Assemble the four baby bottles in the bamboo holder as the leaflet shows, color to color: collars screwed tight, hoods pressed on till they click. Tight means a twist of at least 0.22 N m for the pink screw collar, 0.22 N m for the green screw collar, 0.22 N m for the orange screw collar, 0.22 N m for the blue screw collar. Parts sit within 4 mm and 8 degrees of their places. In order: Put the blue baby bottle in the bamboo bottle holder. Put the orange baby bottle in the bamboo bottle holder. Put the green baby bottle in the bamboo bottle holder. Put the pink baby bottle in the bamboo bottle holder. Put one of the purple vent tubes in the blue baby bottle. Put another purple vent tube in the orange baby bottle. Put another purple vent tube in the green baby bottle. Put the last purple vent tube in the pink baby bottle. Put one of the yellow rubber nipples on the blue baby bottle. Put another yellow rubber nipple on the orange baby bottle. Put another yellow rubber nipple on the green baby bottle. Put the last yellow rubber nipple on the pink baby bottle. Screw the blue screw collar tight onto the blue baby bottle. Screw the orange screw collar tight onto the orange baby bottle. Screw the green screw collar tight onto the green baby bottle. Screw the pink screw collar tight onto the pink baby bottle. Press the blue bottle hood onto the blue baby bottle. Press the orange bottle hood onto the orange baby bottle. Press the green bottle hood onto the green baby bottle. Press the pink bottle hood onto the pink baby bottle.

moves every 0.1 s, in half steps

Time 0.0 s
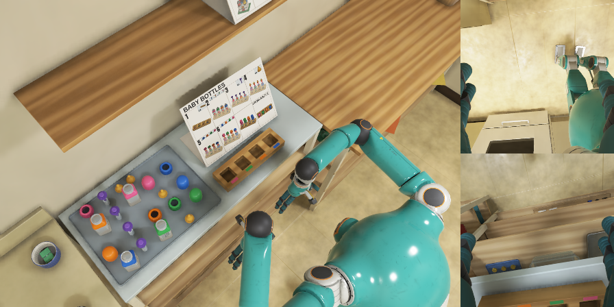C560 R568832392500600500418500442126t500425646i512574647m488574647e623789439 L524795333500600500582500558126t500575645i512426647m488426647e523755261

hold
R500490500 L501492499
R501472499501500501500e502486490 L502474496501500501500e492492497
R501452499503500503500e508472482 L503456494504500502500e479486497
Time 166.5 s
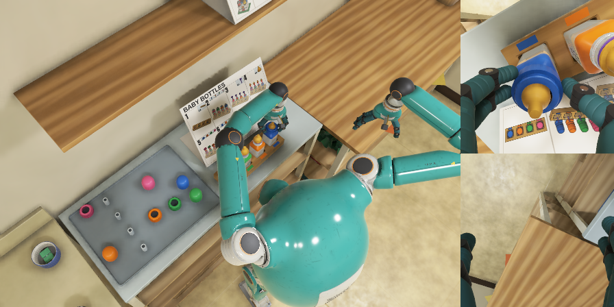C560 R640794444500600500404500529126t500425646i512574647m488574647e690747389 L551831469500600500403500474047t500533646i512473647m488467646e505762410

L496500502502612499500t500474492i500516495m500519496
L498502501504616498500t500473490i500520493m500523494
L498502501504616498500t500473490i500520493m500525493
L498502501502616499500
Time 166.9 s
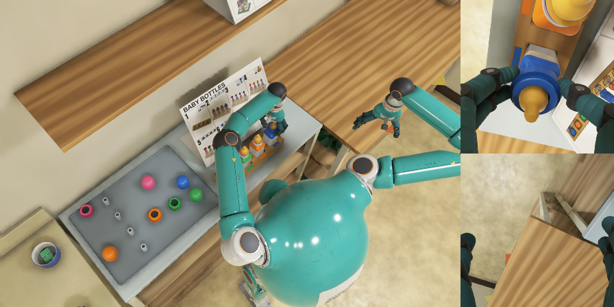C560 R640794444500600500404500529126t500425646i512574647m488574647e690747389 L550831469500600500423500563041t500529645i512475646m488467646e503765411

L501502502502616499500i500519494
L501502502501616497500
L503502501501618497500
L502502499503616496500
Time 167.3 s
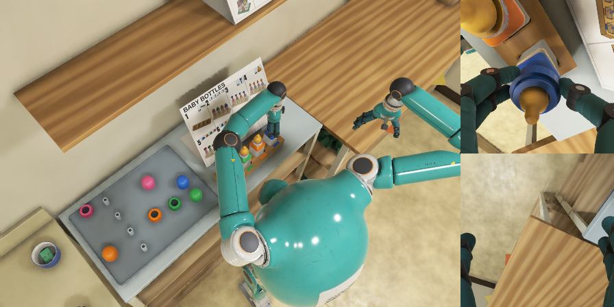C560 R640794444500600500404500529126t500425646i512574647m488574647e690747389 L550831470500600500500500600040t500529645i512475646m488467646e504768411

L502502499503616496500
L500504500502618499500
L503504501502618499500
L503504501501618497500
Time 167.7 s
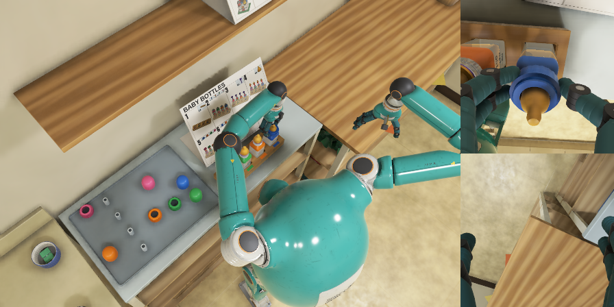C560 R640794444500600500404500529126t500425646i512574647m488574647e690747389 L550831471500600500578500563040t500529645i512475645m488467646e504770411

L502504499501616497500
L504504498503616496500
L504504498503616496500
L504504498503618496500
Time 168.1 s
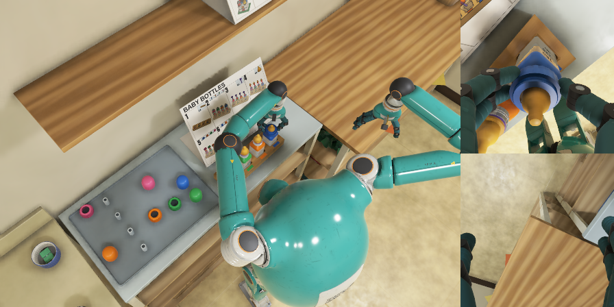C560 R640794444500600500404500529126t500425646i512574647m488574647e690747390 L551831471500600500598500481040t500529645i512475645m488467646e504771411

L504504496503618496500
L504504496501618497500
L503504496501618497500
L502504495501616497500
